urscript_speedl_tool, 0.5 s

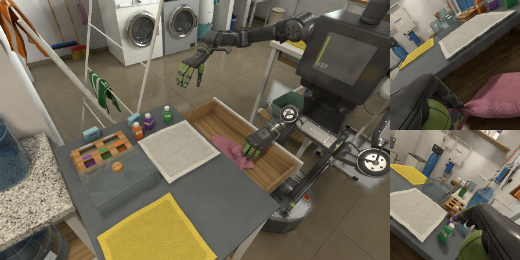R 14 503 797, -16 91 -37, -61 -39 -69, 89, tips 15 -5 124, 21 97 127, 4 99 125, -13 100 122, -27 96 106. L 253 680 581, -23 97 -2, 82 20 54, 2, tips 15 -35 123, 22 -50 126, 4 -55 122, -12 -47 122, -28 -49 109. Base. Camera 1495, 4 70 72, 100 -6 0

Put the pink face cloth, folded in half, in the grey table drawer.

speedl(in_tool([0.000, 0.000, 0.000, 0.00, 0.00, 0.00]), a=5) # right
rq_move(19) # right
set_thumb([0.000, 0.000, 0.000]) # right
set_index([0.000, 0.000, 0.000]) # right
set_middle([0.000, 0.000, 0.000]) # right
set_ring([0.000, 0.000, 0.000]) # right
set_little([0.000, 0.000, 0.000]) # right
speedl(in_tool([-0.059, 0.044, 0.029, -0.09, -0.01, -0.06]), a=5) # left
rq_move(255) # left
set_thumb([0.000, 0.000, 0.000]) # left
set_index([0.000, 0.000, 0.000]) # left
set_middle([0.000, 0.000, 0.000]) # left
set_ring([0.000, 0.000, 0.000]) # left
set_little([0.000, 0.000, 0.000]) # left
set_base([0.000, 0.000, 0.000])
